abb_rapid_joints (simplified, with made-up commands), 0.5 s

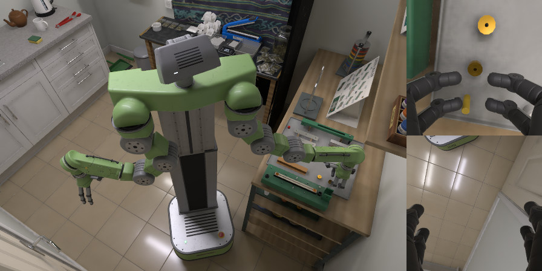R joints 101 -30 60 85 115 154 32, 21 -513 144, 0 0 -100, 95 -31 0, 126, tips 18 -74 147, 18 74 147, -18 74 147, -18 -74 147. L joints 81 34 15 36 33 -103 -78, 162 738 38, 1 0 -100, -88 48 -1, 29, tips 18 22 131, 18 -23 131, -18 -22 131, -18 22 131. Torso joints 807. Base. Camera 730 -35 1341, -61 8 -79, 17 98 -4
T_ROB_R: MoveAbsJ [100.7,-30.0,59.6,85.3,115.1,153.7,32.3], v10, fine, tool0;
T_ROB_R: g_MoveTo 126.1;
T_ROB_R: Set_thumb [18.4,-73.9,146.7];
T_ROB_R: Set_index [18.4,73.7,146.7];
T_ROB_R: Set_middle [-18.4,73.7,146.7];
T_ROB_R: Set_ring [-18.4,-73.7,146.7];
T_ROB_L: MoveAbsJ [81.5,34.4,14.5,36.4,32.6,-103.2,-77.8], v10, fine, tool0;
T_ROB_L: g_MoveTo 29.1;
T_ROB_L: Set_thumb [18.3,22.4,130.5];
T_ROB_L: Set_index [18.4,-22.7,130.8];
T_ROB_L: Set_middle [-18.4,-22.2,131.1];
T_ROB_L: Set_ring [-18.4,22.3,131.1];
Set_torso [806.7];
Set_base [0.0,0.0,0.0];

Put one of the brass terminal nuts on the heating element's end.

T_ROB_R: Set_ring [-18.4,-73.6,146.7];
T_ROB_L: MoveAbsJ [81.4,36.4,11.3,34.5,30.4,-98.9,-79.6], v40, fine, tool0;
T_ROB_L: g_MoveTo 28.7;
T_ROB_L: Set_thumb [18.3,22.5,130.6];
T_ROB_L: Set_index [18.4,-22.4,130.7];
T_ROB_L: Set_middle [-18.4,-22.5,131.0];
T_ROB_L: Set_ring [-18.4,22.4,131.0];
